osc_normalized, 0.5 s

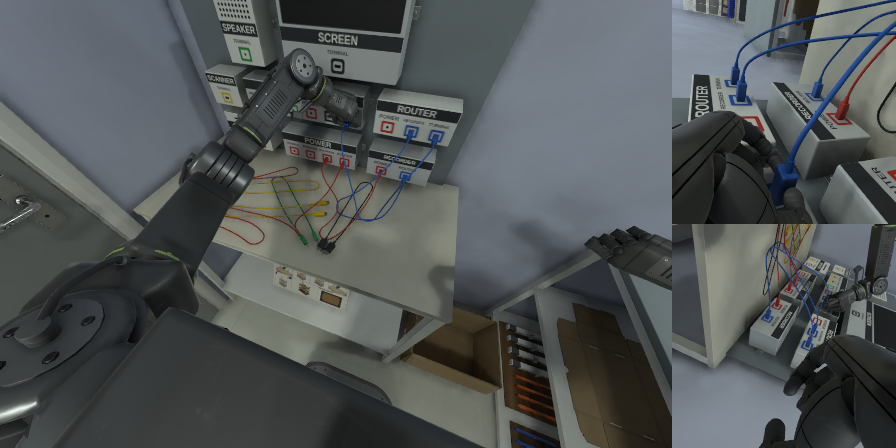R 503 -360 1055, 90 -8 -42, 9 100 0, 13, tips 15 22 90, 15 57 91, 6 36 62, -8 34 55, -18 33 50. L 721 213 1059, 60 1 -80, 3 100 3, 8, tips 17 -25 90, 15 -53 92, 6 -38 53, -8 -36 47, -18 -35 43. Base. Head 21 52. Camera 124 25 1395, 57 22 -79, 35 -94 0

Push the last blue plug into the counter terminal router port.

[-0.003, 0.002, 0.002, 0.000, 0.000, 0.000, 0.67, 0.000, 0.000, 0.000, 0.000, 0.000, 0.000, 0.000, 0.000, 0.000, 0.000, 0.000, 0.000, 0.000, 0.000, 0.000, -0.076, 0.005, -0.004, -0.035, 0.137, 0.044, 0.73, -0.013, 0.000, -0.001, 0.000, 0.000, 0.000, 0.000, 0.000, 0.032, 0.001, 0.014, 0.042, -0.002, 0.006, 0.019, 0.000, 0.000, 0.000, 0.000, 0.000]
